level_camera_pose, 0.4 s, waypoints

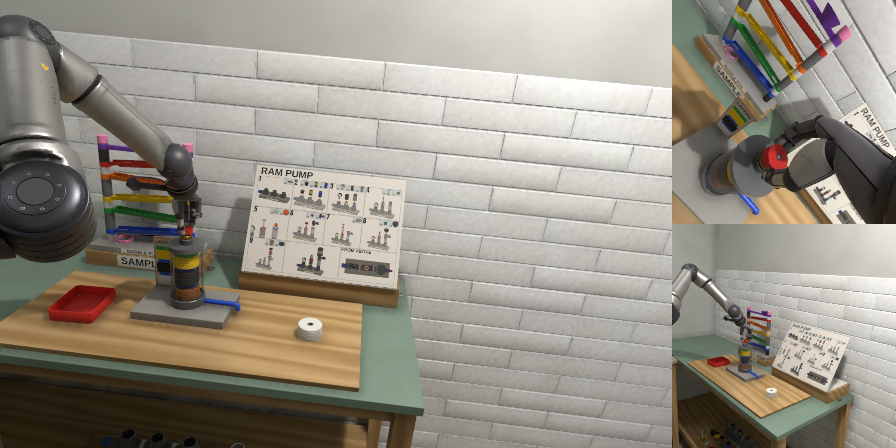R -314 384 945, 0 100 0, 0 0 100, 31, tips 12 17 104, 20 61 105, 6 61 105, -8 34 55. Base. Camera 611, 3 34 94, 100 -9 0
R421596486500600500500500600031t500500500i500500500m500500500r500500500 B500500500

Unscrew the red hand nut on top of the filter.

R422596486500600500523500597013t501513497i500494499m499494498r500500498
